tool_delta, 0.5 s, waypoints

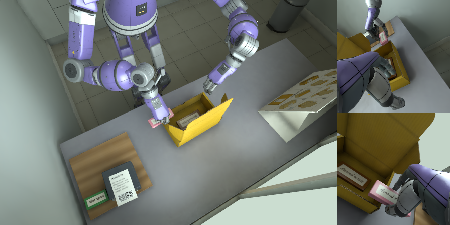R -9 826 355, 0 100 0, 53 0 -85, 22, tips 15 21 124, 16 70 125, 7 45 63, -10 42 57. L 222 805 512, 6 100 5, 79 -7 61, 62, tips 15 -8 124, 21 -85 125, 4 -86 125, -13 -86 122. Base. Camera 935, 2 91 42, 100 -3 0

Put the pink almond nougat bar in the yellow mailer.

R628533499500500501485t501512497i501488497m500500500r500500500 L500500500500500500501t501500500i500500500m500500500r500501500
